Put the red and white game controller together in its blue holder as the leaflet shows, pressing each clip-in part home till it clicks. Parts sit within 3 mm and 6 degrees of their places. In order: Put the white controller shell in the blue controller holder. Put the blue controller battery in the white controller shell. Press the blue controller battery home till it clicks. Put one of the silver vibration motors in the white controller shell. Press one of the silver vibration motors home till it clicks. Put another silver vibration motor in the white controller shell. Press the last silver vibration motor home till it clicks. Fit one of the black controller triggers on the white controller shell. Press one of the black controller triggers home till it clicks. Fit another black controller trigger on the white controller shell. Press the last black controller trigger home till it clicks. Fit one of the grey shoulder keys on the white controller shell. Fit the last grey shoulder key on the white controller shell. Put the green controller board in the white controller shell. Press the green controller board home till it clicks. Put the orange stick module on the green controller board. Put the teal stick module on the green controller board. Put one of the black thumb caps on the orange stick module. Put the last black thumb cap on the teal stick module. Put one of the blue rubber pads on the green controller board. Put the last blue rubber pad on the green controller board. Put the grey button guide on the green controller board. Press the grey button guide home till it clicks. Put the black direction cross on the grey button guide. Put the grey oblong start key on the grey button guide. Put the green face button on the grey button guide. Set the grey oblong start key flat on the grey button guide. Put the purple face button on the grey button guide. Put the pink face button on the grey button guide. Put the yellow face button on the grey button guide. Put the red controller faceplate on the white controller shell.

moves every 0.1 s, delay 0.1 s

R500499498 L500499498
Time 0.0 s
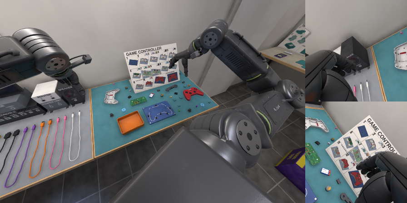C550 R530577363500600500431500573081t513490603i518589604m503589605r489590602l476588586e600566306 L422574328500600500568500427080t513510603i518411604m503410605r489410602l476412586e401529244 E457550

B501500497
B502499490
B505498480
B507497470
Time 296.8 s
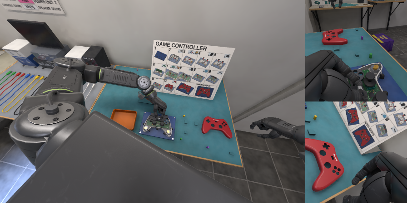C559 R609615279500600500464500593011t513522604i513556605m505537562r492534555l482533550e619555186 L507632302494577437401503512001t513471605i513452606m506462552r491465547l482465543e418575326 E529559

L499504500
L499505500
L499499499
L499498499
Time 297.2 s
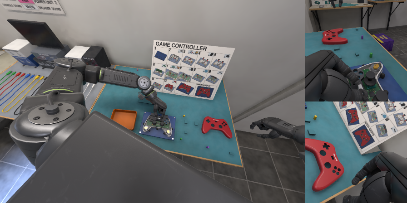C559 R610615279500600500464500593011t513522604i513556605m505537562r492534555l482533550e619555186 L507633302494577437401503512001t514471605i513452606m506462552r491465547l482465543e418575326 E529559

hold
hold
hold
hold
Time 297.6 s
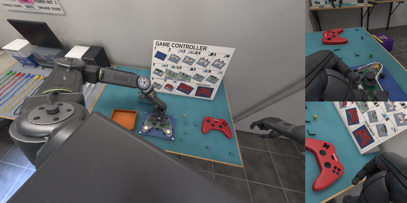C559 R609615279500600500464500593011t513522604i513556605m505537562r492534555l482533550e619555186 L507632302494577437401503512001t514471605i513452606m506462552r491465547l482465543e418575326 E529559

L499499499
L499497500
hold
L498497501500501500500
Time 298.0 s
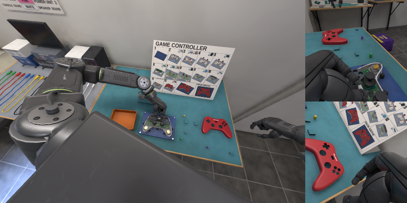C559 R609615279500600500464500593011t513522604i513556605m505537562r492534555l482533550e619555186 L507632302494577437401503512001t513471605i513452606m506462552r491465547l482465543e417575326 E529559

hold
L498499500t499488496r500499500
L499500499
L499501499
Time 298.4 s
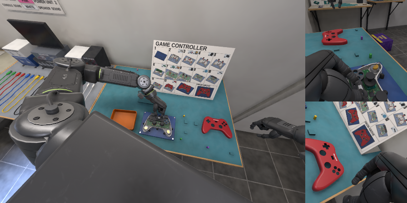C559 R609615279500600500464500593011t513522604i513556605m505537562r492534555l482533550e619555186 L507631302494577437401503513001t513471605i513452606m506462552r491464547l482465543e417574326 E529559

L500501498
L500501498
L500501498
hold
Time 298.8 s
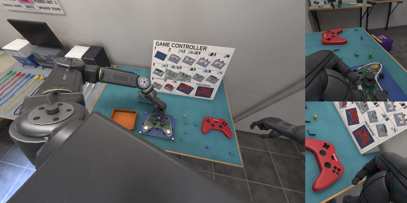C559 R609615279500600500464500593011t513522604i513556605m505537562r492534555l482533550e619555186 L507632302494577437401503513001t511471605i513452606m506462552r491464547l482465543e418575326 E529559

L500501499t502488497
L499502500
L499503500
L499504500
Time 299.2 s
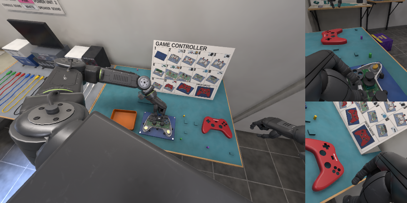C559 R609615279500600500464500593011t513522604i513556605m505537562r492534555l482533550e619555186 L507632302494577437401503513002t512471605i513452606m506462552r491464547l482465543e418575326 E529559

L499504500
L499499499
hold
L499499499
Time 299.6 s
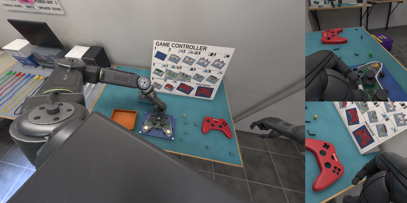C559 R610615279500600500464500593011t513522604i513556605m505537562r492534555l482533550e619555186 L507633302494577437401503513002t512472606i513452606m506462552r491464547l482465543e418575326 E529559

hold
hold
hold
R493499501 L499499500
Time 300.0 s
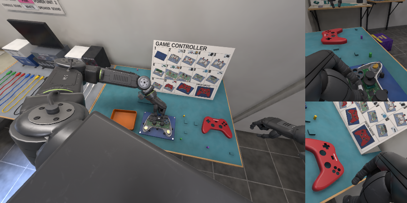C559 R609615279500600500464500593011t513522604i513556605m505537562r492534555l482533550e619555186 L507632302494577437401503513002t512472605i513452606m506462552r491464547l482465543e418575326 E529559

R485499503
R470499507 L499498500
R455499510
R438500514500501500500 L499499499
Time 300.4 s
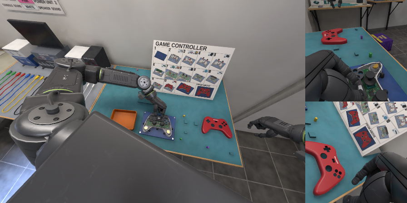C559 R604615281500600500464500593011t513522604i513556605m505537562r492534555l482533550e620555188 L507632302494577437401502513002t512472605i513452606m506462552r491464547l482465543e418575326 E529559

R427500517
R420499518 Lt502487496
R417499519e508507560
R416499519501501501500e504508571
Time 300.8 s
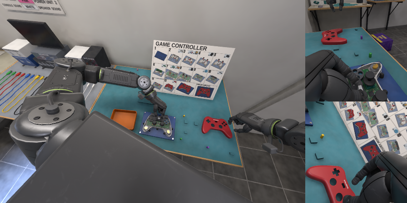C559 R577615287501600499465501594011t513522604i513556605m505537562r492534555l482533550e623557202 L507632302494577437401502513002t512472605i513452606m506462552r491464547l482465543e418575326 E529559

R416499519
R417499519
R419501518501501501500
R426509516
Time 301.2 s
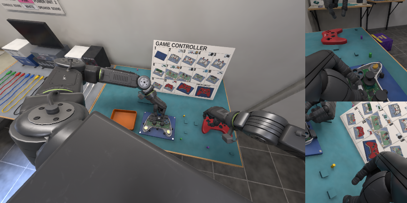C559 R553615293501600499465501594011t513522604i513556605m505537562r492534555l482533550e620561230 L507632302494577437401502513002t512472605i513452606m506462552r491464547l482465543e418575326 E529559

R437517514501501501500e469527567
R454525509e473527546
R470528505501501500500e479525528
R484526501e487520513
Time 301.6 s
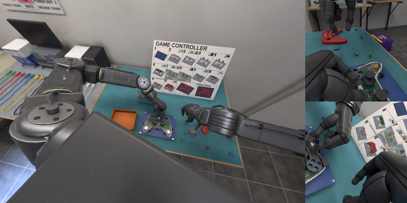C559 R534621297500600499466501594011t513522604i513556605m505537562r492534555l482533550e612570248 L507632302494577437401503513002t512472605i513452606m506462552r491464547l482465543e418575325 E529559

R494520500
R498511499
hold
hold
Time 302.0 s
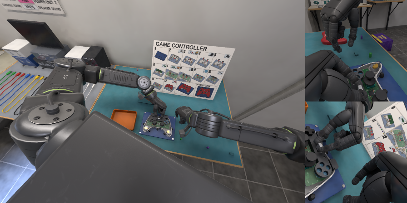C559 R531627298500600500467500594011t513522604i513556605m505537562r492534555l482533550e610574249 L507632302494577437401503513002t512472605i513452606m506462552r491464547l482465543e418575326 E529559

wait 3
R501500499
hold
R501500499
hold
hold
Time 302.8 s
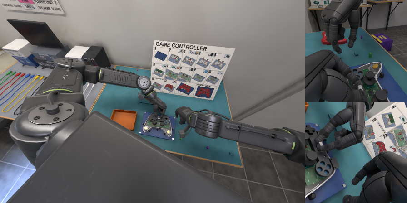C559 R531628298500600500467500594011t513522604i513556605m505537562r492534555l482533550e610574249 L507632302494577437401503513002t512472605i513452606m506462552r491464547l482465543e418575326 E529559

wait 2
L500500498
hold
L500501498
L500501499
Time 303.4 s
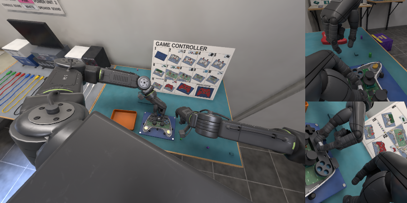C559 R531627298500600500467500594011t513522604i513556605m505537562r492534555l482533550e610574249 L507633302494577437401503513002t512472605i513452606m506462552r491464547l482465543e418575325 E529559

L500501499t503487496
L500501499
L500502499
L500502499
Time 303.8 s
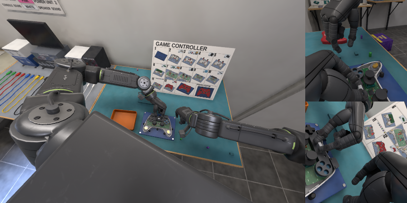C559 R531627298500600500467500594011t513522604i513556605m505537562r492534555l482533550e610574249 L507633302494577437401503513002t514472605i513452606m506462552r491464547l482465543e418575325 E529559

L500502499
hold
L500499499t500487496i502512496
hold
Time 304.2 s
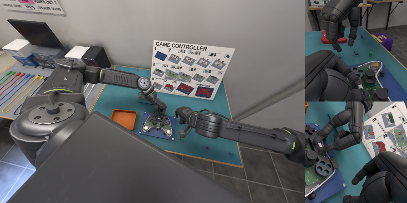C559 R531628298500600500467500594011t513522604i513556605m505537562r492534555l482533550e610574249 L507633302494577437401503513002t514471605i513452606m506462552r491464547l482465543e418576326 E529559

hold
hold
hold
hold
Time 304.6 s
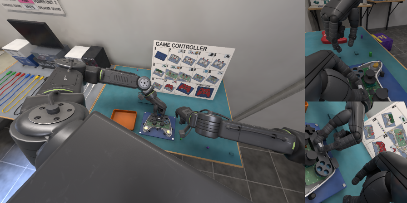C559 R531627298500600500467500594011t513522604i513556605m505537562r492534555l482533550e610574249 L507633302494577437401503513002t514471605i513452606m506462552r491464547l482465543e418576325 E529559

R504498501500498500500 Lt500490497i502509497
R508495505500496500500 L500499498t500497499i501503499
R517491511500492500500 Lt500501500i500499500
R526486516500488500500 L500498498t500502500i499499500
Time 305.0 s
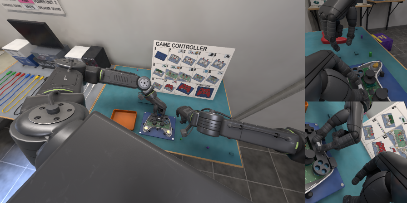C559 R534626299501600500463500593011t513522604i513556605m505537562r492534555l482533550e611572248 L507633302494577437401503513003t514472605i514450607m506462552r491464547l482465543e418575325 E529559

R532483520500485500500 L500496499t500502500i499499500
R535482522500483500500 L500491499t500502500i499498500
R532485521500485501500 L499483500t500504499i499494499m500500501r500501501l500500501
R527488518501487501500 L498473503501500500500i500495499m500500502
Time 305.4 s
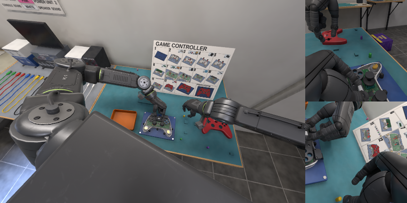C559 R544621306501600499447501585011t513522604i513556605m505537562r492534555l482533550e616562243 L507631302494577437401503513007t514475605i513448606m506462553r491464547l482465543e417574325 E529559

R519494513501491501500e503483497 L492463511505498499500t499501499i500497499m500501506r500502505l500501503
R512499508501494500500e501489500 L486457521509496499500m500501504r500501503l501502505
Re500495501 L477462535515493499500t499499500i500501500m500501506r500501506
L470471546519490499500l500500503
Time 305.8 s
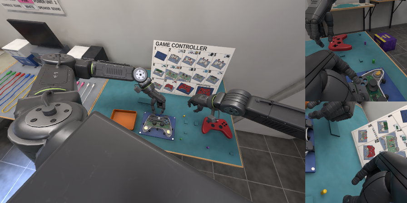C559 R549620310500600500440500580011t513522604i513556605m505537562r492534555l482533550e616557242 L503619308497583444400503509009t513476604i513445606m506464558r492466552l482467547e410567323 E529559

R501500500 L466482553522489500500t500499500m500500504r500500504l500500501
L464487557524488501500l500500501
L464491557525488502500l500500501
L465492557525488503500
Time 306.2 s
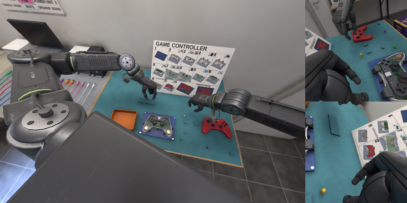C559 R550620310500600500439500580011t513522604i513556605m505537562r492534555l482533550e617557242 L492614327503594467400502496008t513475604i513446606m506464562r492466555l482467549e400560316 E529559

L467494553523489503500
L470496548521490503500
L475499539517492503500
L481502531514493503500
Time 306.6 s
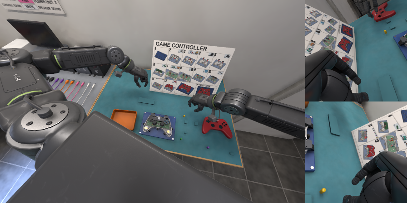C559 R550620311500600500440500580011t513522604i513556605m505537562r492534555l482533550e617557242 L482613345502600491401501485008t513475604i513446606m506464562r492466556l482467549e395557310 E529559

L487505521510496502500
L493507512506497502500
L496505505
L499503502
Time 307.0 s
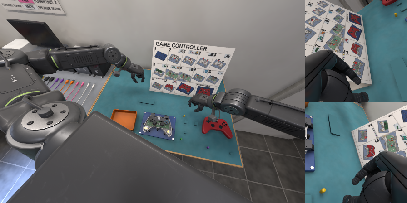C559 R550620310500600500440500580011t513522604i513556605m505537562r492534555l482533550e617557242 L478615351500600499402500481008t513475604i513446606m506464562r492466556l482467549e394556309 E529559

R500499498
hold
hold
L500499498
B497502496
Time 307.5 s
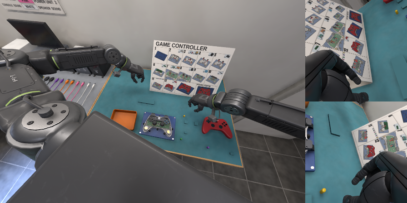C559 R550620310500600500440500580011t513522604i513556605m505537562r492534555l482533550e617557242 L478615351500600500402500480008t513475604i513446606m506464562r492466556l482467549e394557309 E529559

B488508484
B476517468
B465526453
B458532444
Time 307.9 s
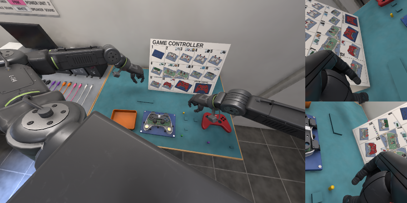C559 R549620310500600500440500580011t513522604i513556605m505537562r492534555l482533550e615557241 L477615350500600499402499480008t513475604i513446606m506464562r492466556l482467549e392556308 E529559

B455534440
B457533441
B462529447
B470522459
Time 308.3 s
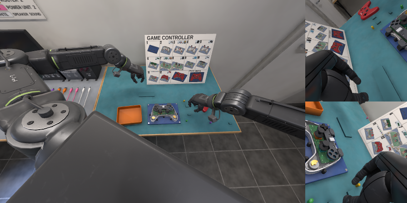C559 R550620311501600500440500580011t513522604i513556605m505537562r492534555l482533550e618557243 L478615352500600500402500480008t513475604i513446606m506464562r492466556l482467549e395557310 E529559

B481513474
hold
hold
hold
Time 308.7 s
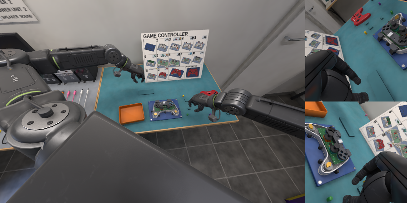C559 R550620311500600500440500580011t513522604i513556605m505537562r492534555l482533550e617557243 L479615351500600500402500480008t513475604i513446606m506464562r492466556l482467549e395557310 E529559

hold
hold
hold
hold
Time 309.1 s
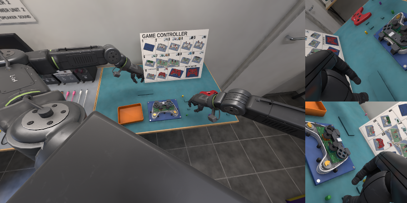C559 R550620310501600500440500580011t513522604i513556605m505537562r492534555l482533550e617557242 L478615351500600500402500480008t513475604i513446606m506464562r492466556l482467549e394556309 E529559

hold
hold
Rt499499501i500502501m500500502
Rt499491502i500512502m499500512
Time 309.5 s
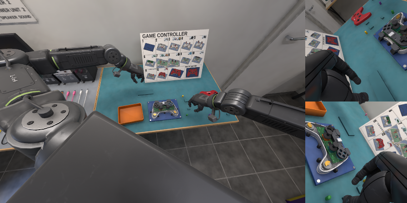C559 R550620310500600500440500580012t513522605i513557605m505537563r492534555l482533550e616557242 L478615351500600499402500480008t513475604i513446606m506464562r492466556l482467549e394556309 E529559

Rt499479501i503522501m499515531
Rt500472498i506527498m500541539
Rt501476497i505520497m501551528
Ri504512498m501535511
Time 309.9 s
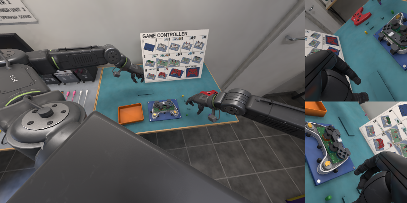C559 R550620310500600500440500580077t513493604i518586605m505579605r492534555l482533550e617557242 L478615351500600500402500480008t513475604i513446606m506464562r492466556l482467549e394556309 E529559

Rm501519501
hold
Rm500504500
hold
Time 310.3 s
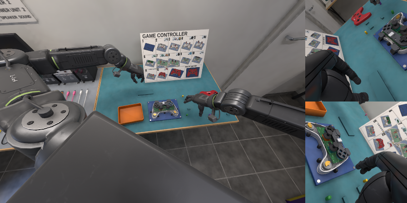C559 R550620310500600500440500580081t513490603i520589604m505590605r492534555l482533550e617557242 L478615351500600500402500480008t513475604i513446606m506464562r492466556l482467549e394556309 E529559

Rt500504501i500497501m500499500
R500502499500502500500t500511501i500491501m500493500
R500506499500504500500t500516501i500486501m500488500
R500515499500509500500t499513500i500488500m500488500
R500524499500514501500t499512500i500490500m500488500
R500528500500516501500t500513500i500489500m500488500
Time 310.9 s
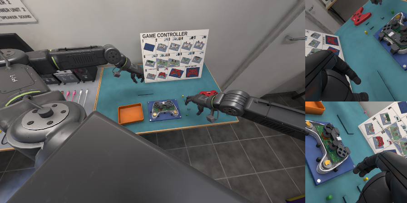C559 R550623310500600500445500583058t513506604i520574605m505577605r492534555l482533550e616561242 L478615351500600500402500480008t513475604i513446606m506464562r492466556l482467549e394556309 E529559

R500528500501516500500t500515500i500489500m500488500
R500523499501513500500t500512500i500489500m500488500
R500517499501509500500t500509500i500488500m500488500
R500509499500505500500t500503500i500494500m500492500
